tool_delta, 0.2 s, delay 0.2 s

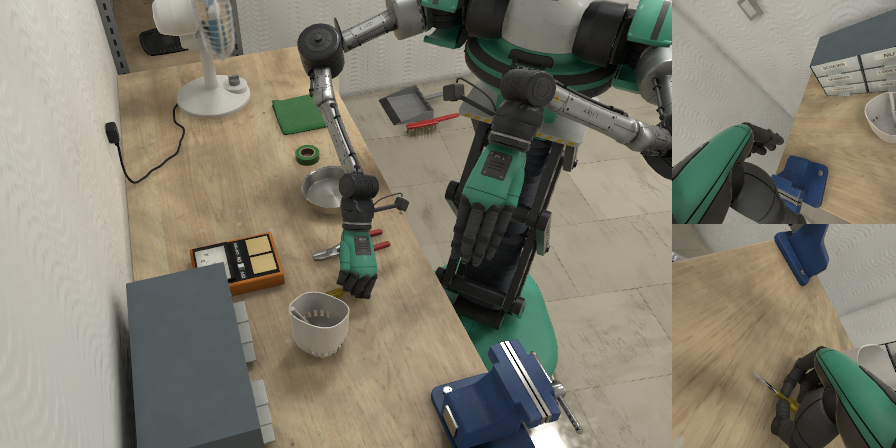R 16 1010 819, -31 95 -9, 30 0 -96, 0, tips 18 36 106, 20 53 107, 7 44 66, -10 40 59, -21 39 53. L 198 684 677, 0 100 0, 48 0 88, 96, tips 15 12 123, 21 -106 124, 4 -106 125, -13 -107 122, -28 -104 102. Camera 1011, -1 70 71, 100 2 0

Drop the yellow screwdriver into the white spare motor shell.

R483505457495512519501t500503498i501497498m500501499r500501498l500502498 L500500500
